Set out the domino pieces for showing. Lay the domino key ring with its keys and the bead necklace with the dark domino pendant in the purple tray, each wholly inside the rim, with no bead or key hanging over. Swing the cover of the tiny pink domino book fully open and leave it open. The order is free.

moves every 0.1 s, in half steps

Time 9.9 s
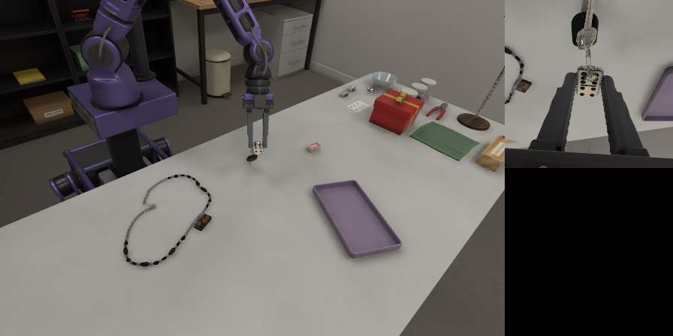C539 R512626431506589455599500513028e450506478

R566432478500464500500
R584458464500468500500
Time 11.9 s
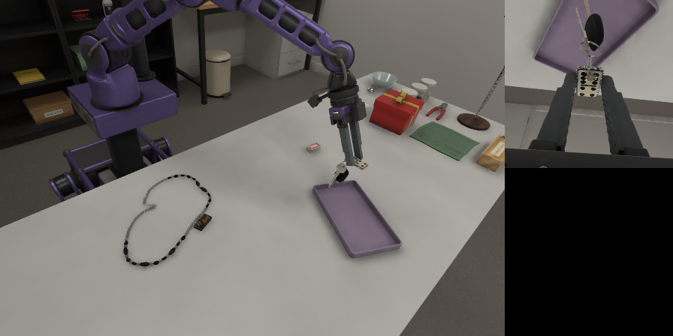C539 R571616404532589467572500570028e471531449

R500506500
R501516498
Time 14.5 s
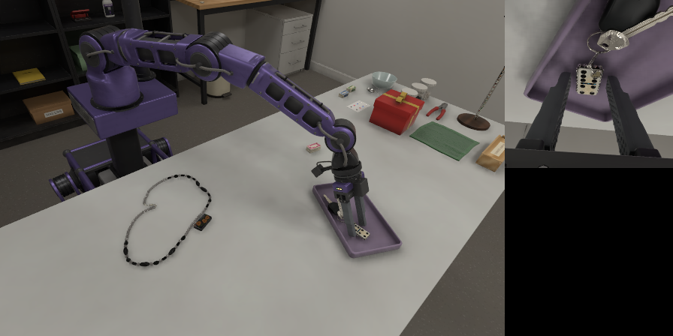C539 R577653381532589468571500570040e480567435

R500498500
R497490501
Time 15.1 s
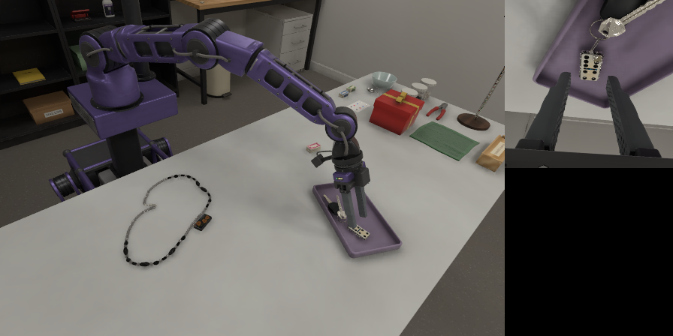C539 R574643382531590468571500570044e478558435

R405462509521492529504e460442465
R377486502528490539500
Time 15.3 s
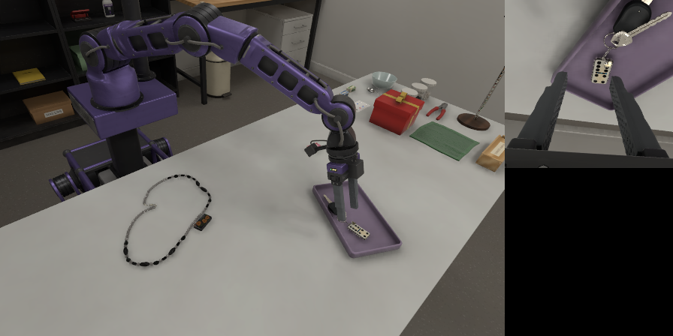C539 R564639383523594476569502572048e473551432

R364502502532488544505
R359508504534488545500
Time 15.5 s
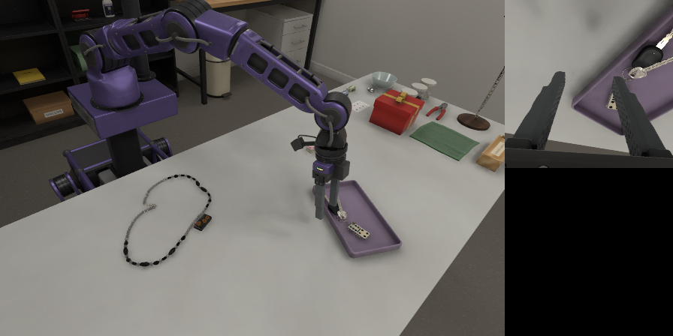C539 R550639383508599488565504576053e469549427

R357506504534488545504
R356506501533488547500
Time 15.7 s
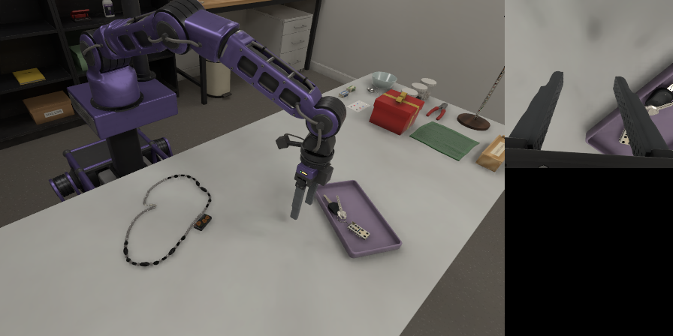C539 R535639383493600500561505579057e466548423

R358506502533488547505
R358502502534488545500
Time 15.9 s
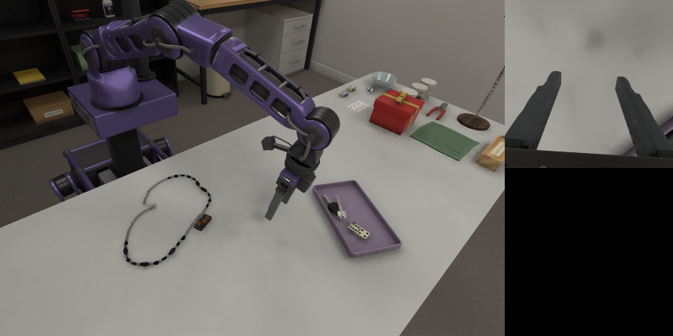C539 R520639384476596511557505582062e464550420

R356502501534488545504
R361504499532490544500
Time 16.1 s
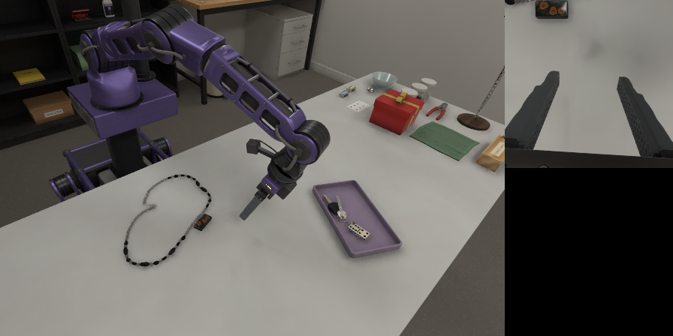C539 R504639384460589521552503585066e461551416

R370506500529490541500
R393516500522492532500
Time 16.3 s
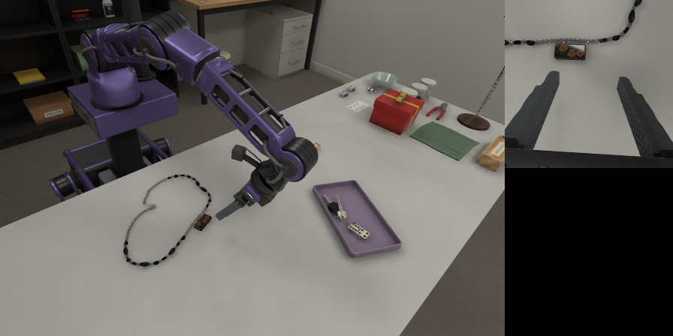C539 R490640384447580529549501587066e459554413

R420524497513494522500
R451524499506496511500
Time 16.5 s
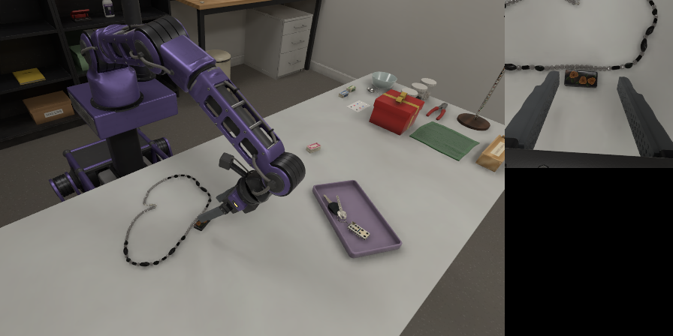C539 R481642384440573532547500589066e458555412

R473522498
R489514500
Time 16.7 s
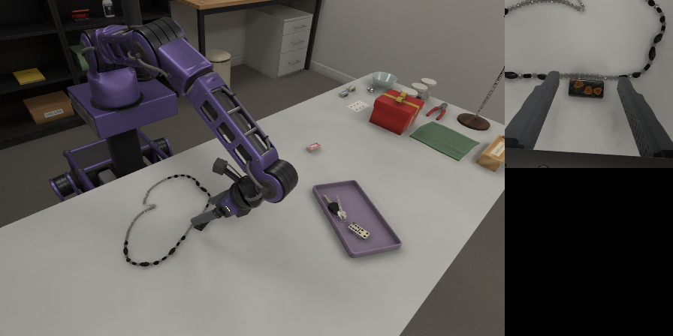C539 R478645383438572532546500589066e457555411

hold
R500500500
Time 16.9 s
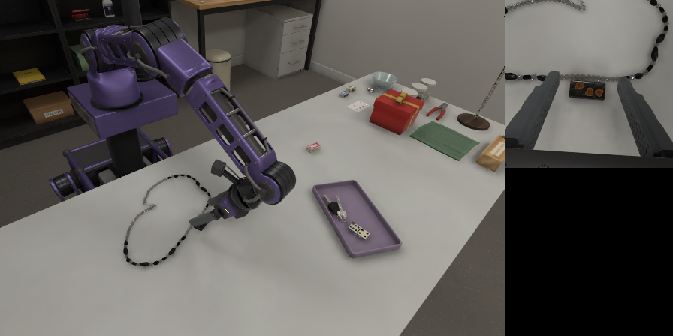C539 R478645383438572532546500589066e457555411

hold
hold
R502506501
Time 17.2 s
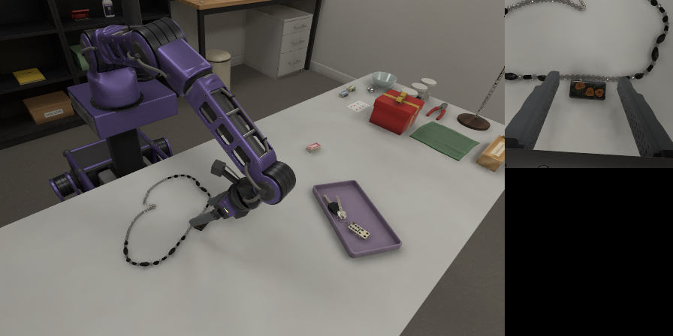C539 R478645383438572532546500589066e457555411

R502512501
R501522498
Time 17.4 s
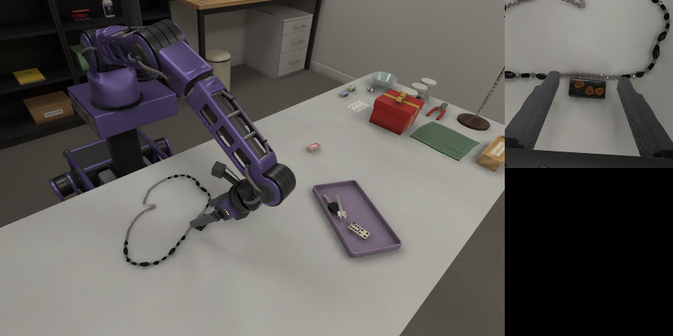C539 R478647383438572532546500589066e458556411

R501528498
R503530499
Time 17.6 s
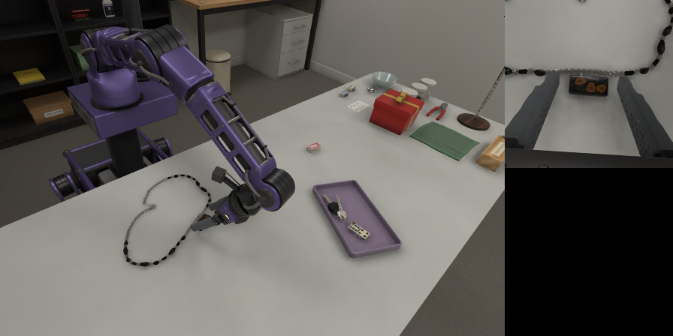C539 R478650383438572532546500589066e458559410

R502530501
R500524500
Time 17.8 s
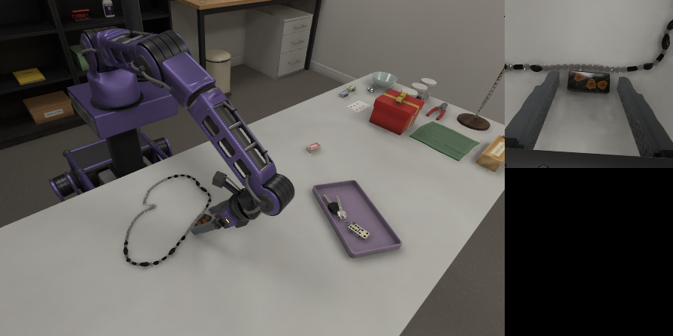C539 R478654383438572532546500589066e459561410

R500516500
hold
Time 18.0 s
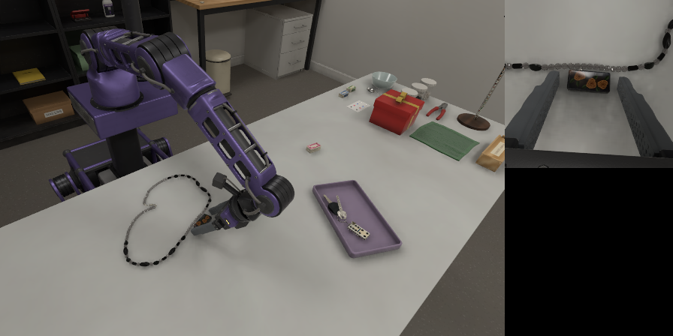C539 R478654383438572532546500589066e459562410

R500512500500500500493
hold
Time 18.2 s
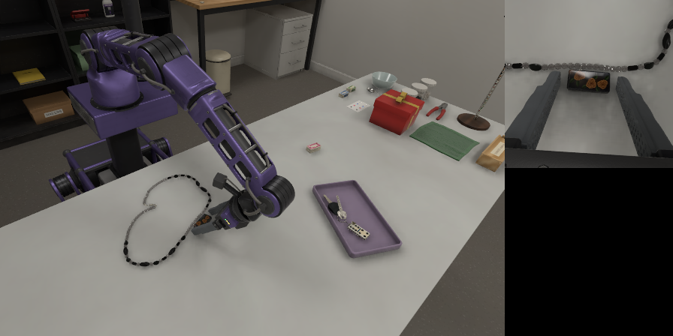C539 R478654383438571533546500589063e459563410

R500512500498500499493
hold
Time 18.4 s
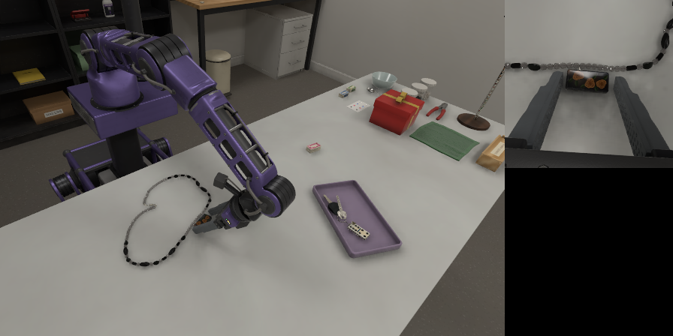C539 R478654384438571533546500589057e459563410

R497512497499500497493
Re492500493
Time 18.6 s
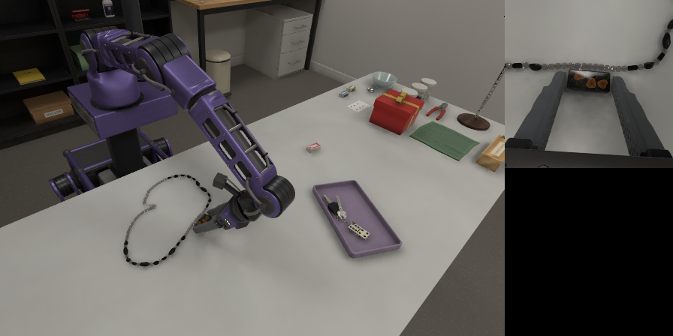C539 R478654383438571532546500589051e459563410

R498512499498500499493
hold
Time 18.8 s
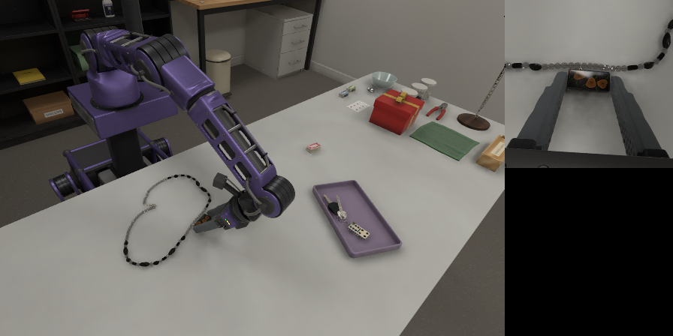C539 R478654383438571532546500589049e459563409

R500512500498500499493
hold
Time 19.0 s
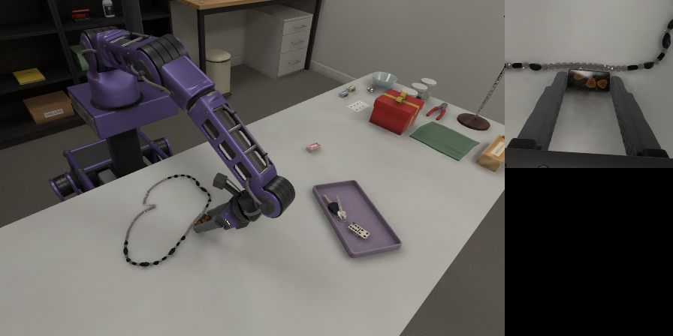C539 R478654383438571532546500589048e459563409

R498506499498500499493
R498494499
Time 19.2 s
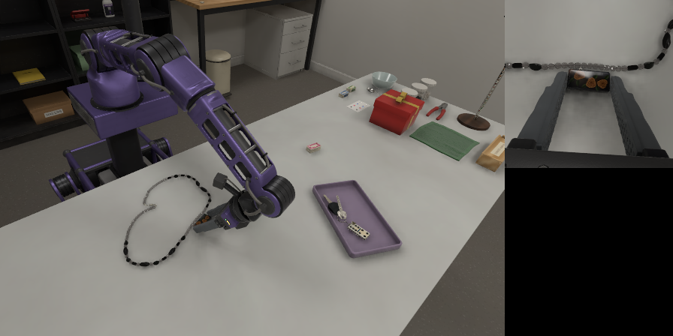C539 R478654383438571532546500589048e459563409

R492470505498494499500
R478438513500486500500
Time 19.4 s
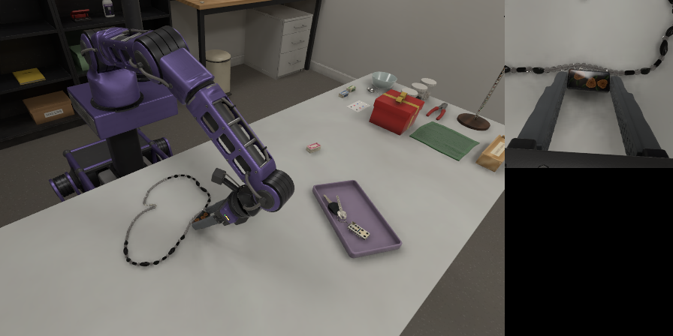C539 R477649384437572530543500590048e458559410

R469416518501480503500
R467406519503480503500
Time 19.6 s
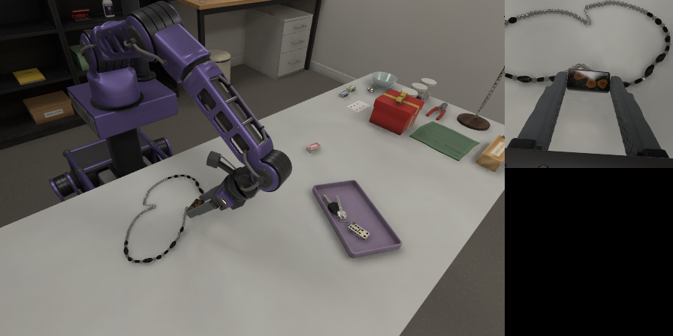C539 R473640386434571525536500593048e456549413

R468404522502478505500
R464406523500476504500
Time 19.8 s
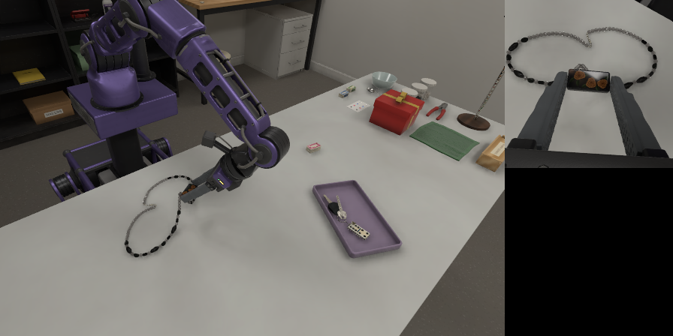C539 R469629389431570519527500596048e453539416

R460410527500472504500
R455410528502470505500e457416546
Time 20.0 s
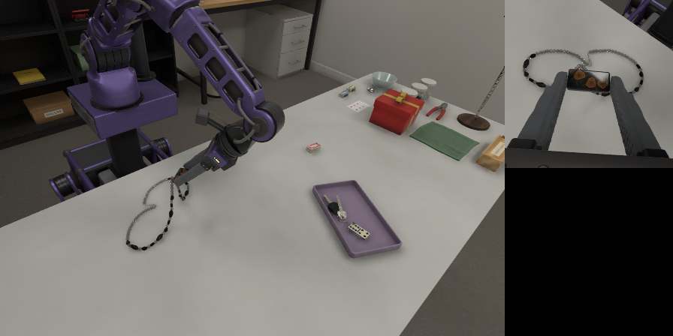C539 R465619392429569512516500599048e449528422

R455410528502468507500
R456410526500466506500
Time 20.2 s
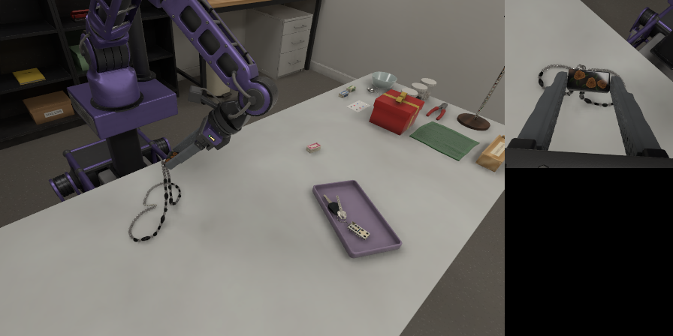C539 R460609394427568503504500600048e444519427

R460406526500466506500
R464402523500468506500
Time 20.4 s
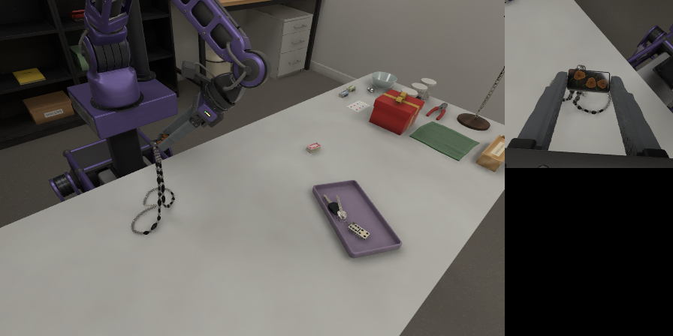C539 R455599397426566493491500600048e439511435

R469398520500472506500
R474394518500474504500
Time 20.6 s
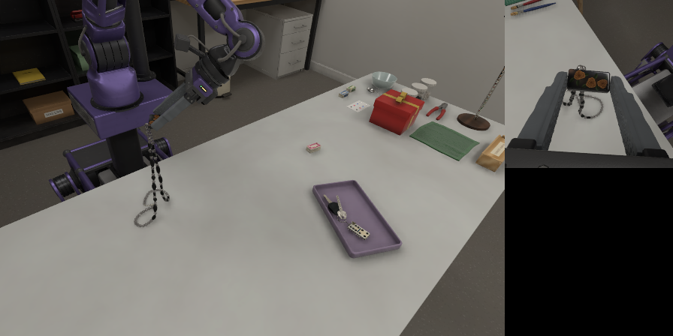C539 R452588399426565485480500598048e433504442

R480398514500476504500
R483408511500480504500
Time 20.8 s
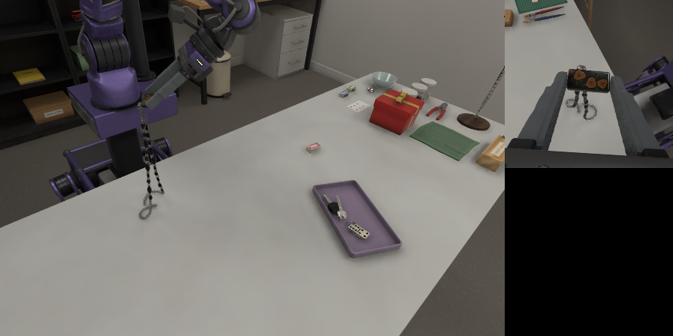C539 R450577401427564478472500596048e427500450

R492420505499484504500
R494432504499486504500
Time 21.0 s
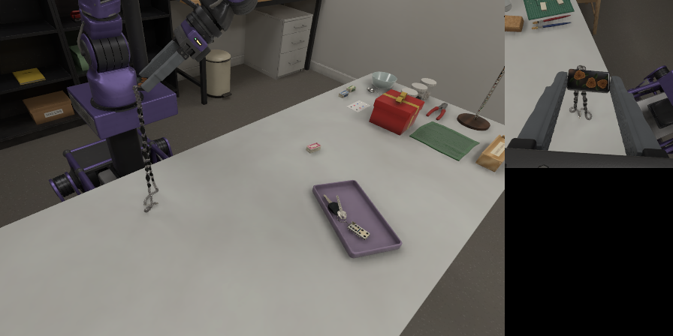C539 R449568401427564474466500594048e423497455

R497440503499488502500
R499442502499490502500
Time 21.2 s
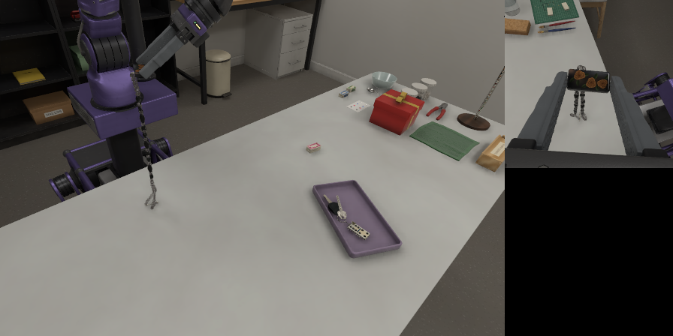C539 R449562402428563470462500592048e420496458

R506440500499492502500
R513440499499490502500
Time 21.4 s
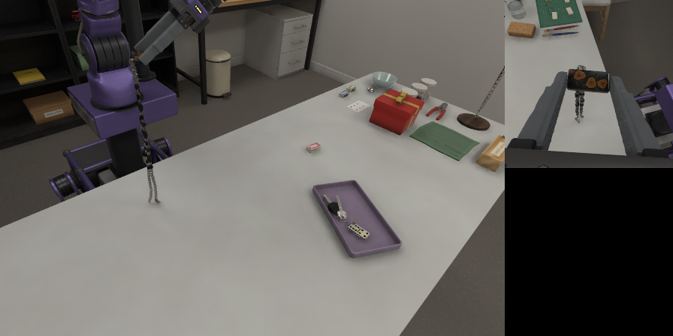C539 R450555402429563468459500591048e419495460

R522442500499488502500
R532444499499486504500
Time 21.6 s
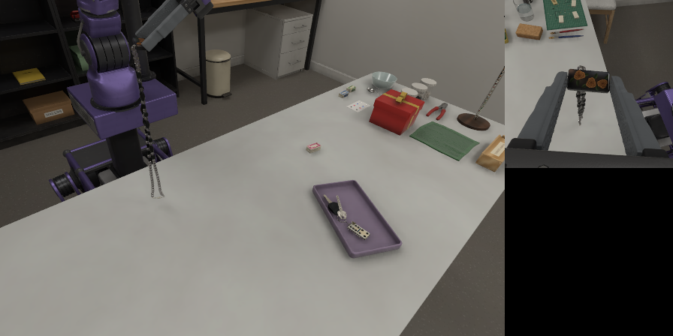C539 R453549402430562464454500589048e418495461

R546454498499484504500
R556472498497480503500
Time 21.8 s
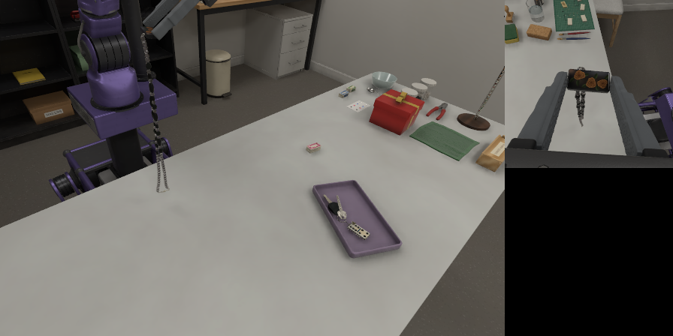C539 R458545401432561460449500586048e420495461

R567488498497478503500
R578498498497474503500
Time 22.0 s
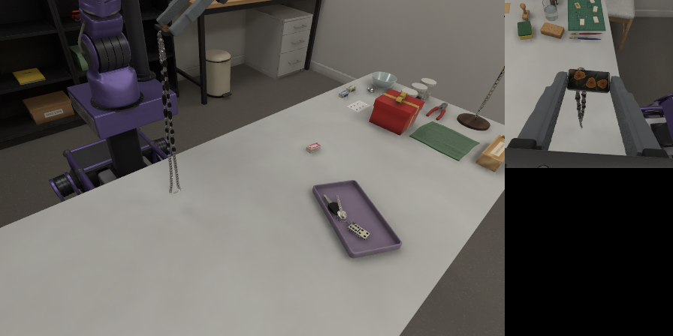C539 R466544401435560453441500581048e423496459

R588504495496470505500
R598502497496468505500
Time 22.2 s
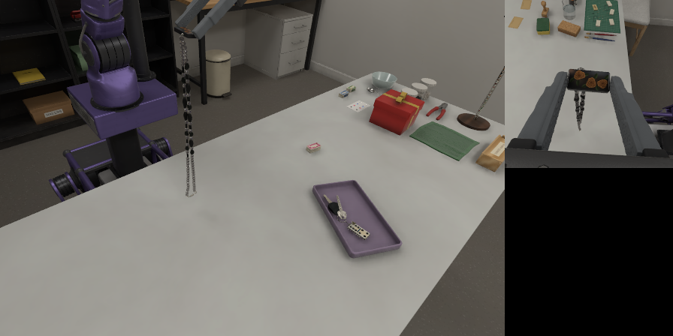C539 R476544401440558445432500574048e428498457

R608502496496466505500
R613502496495464502500
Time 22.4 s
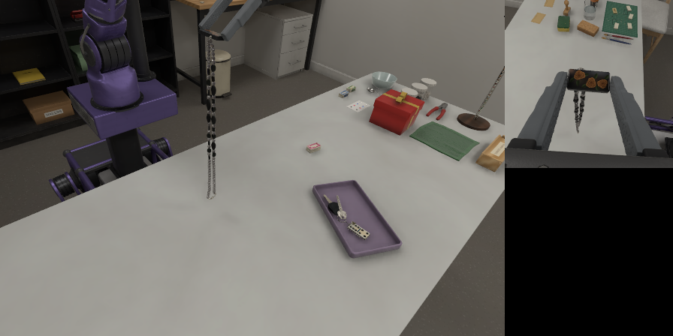C539 R488544400447556437423499564048e434500455

R615502497495462502500
R615502497492462503500e552530488
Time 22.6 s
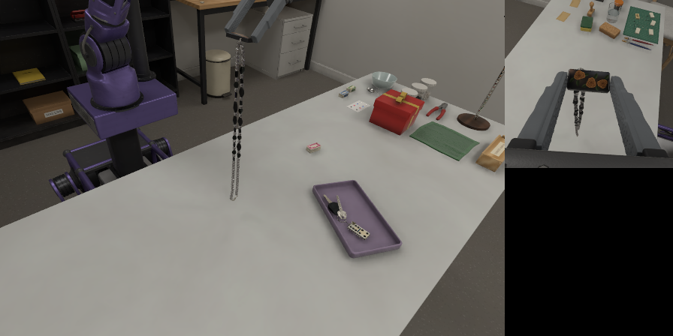C539 R501544400456555429415500553048e440503454

R617504495492462503500
R619504496493462502500
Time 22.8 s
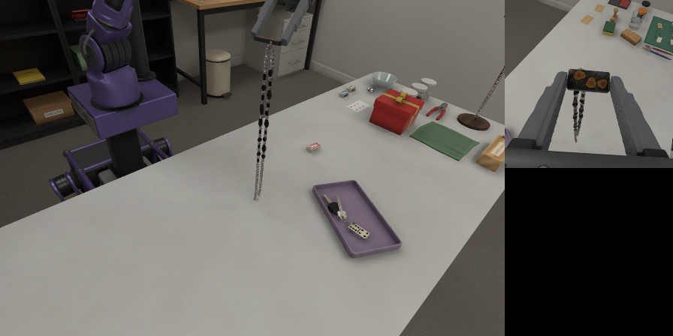C539 R514545399465552422409499540048e446507453

R618502498493462502500
R617500497493462502500
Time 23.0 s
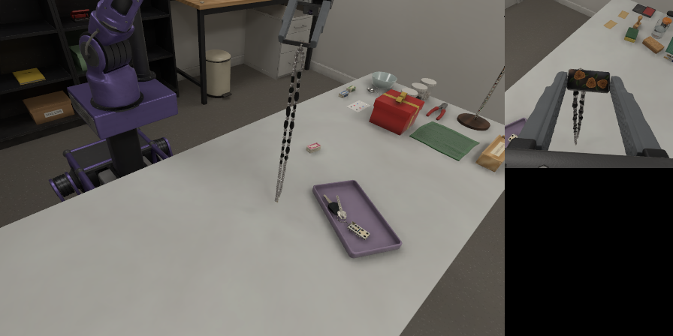C539 R526545399476550417404500527048e452511453

R617500497493462502500
R613502500494462500500
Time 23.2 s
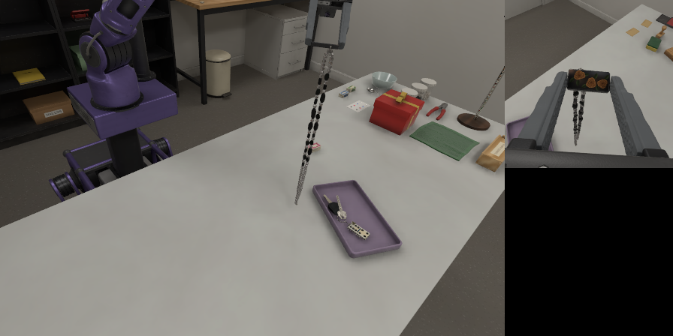C539 R539545399488548413401499514048e458515454

R607502500494464500500
R599500499494468500500
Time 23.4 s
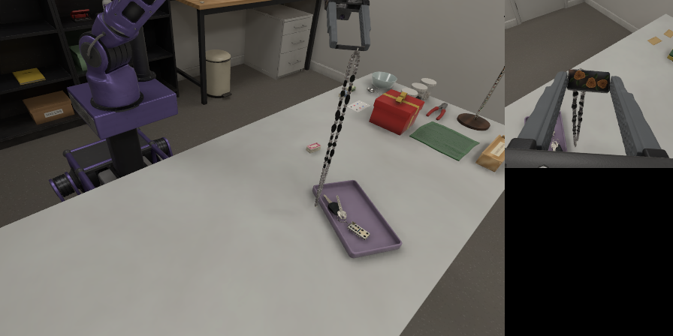C539 R550546399499547412400499501048e462519454

R591502498494472498500
R580502498494474498500
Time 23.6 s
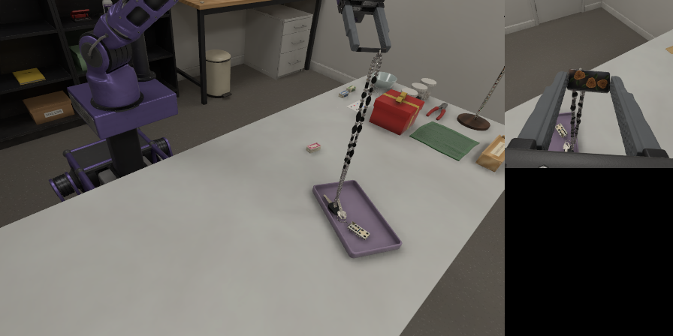C539 R560546399508545411400500491048e466523455

R566500500494476498500
R556500500496480499500
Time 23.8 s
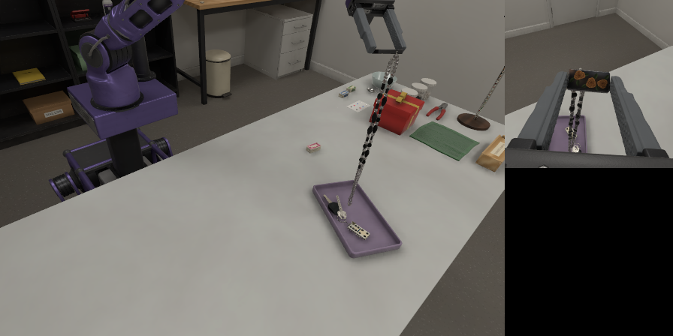C539 R567546399515543411401500483048e469526456

R543498499498486499500
R534500500498490499500
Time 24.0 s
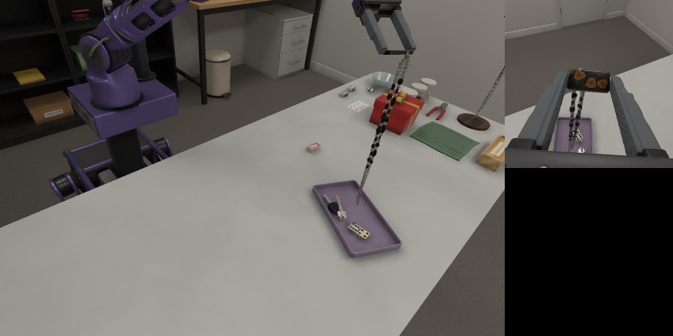C539 R571546399519543412402500479048e471529456

R523498500498492499500
R515500499
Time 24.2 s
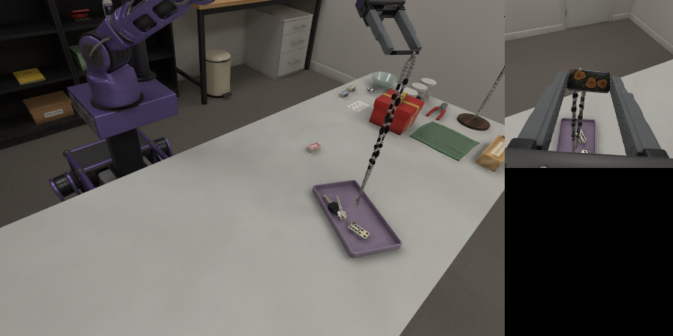C539 R573546399522543412403500476048e472530456

R508500501500498500500
R502500501498498499500
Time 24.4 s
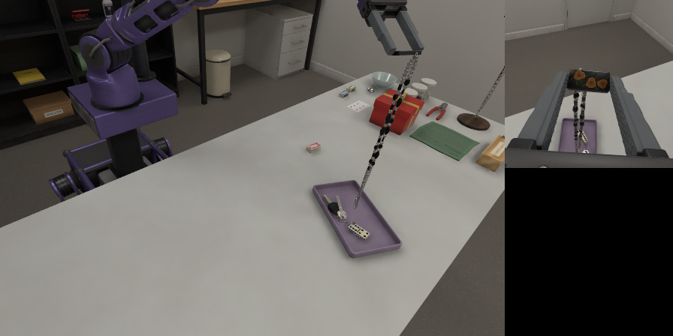C539 R574546399522543412403500475048e473531457

R498498499
hold
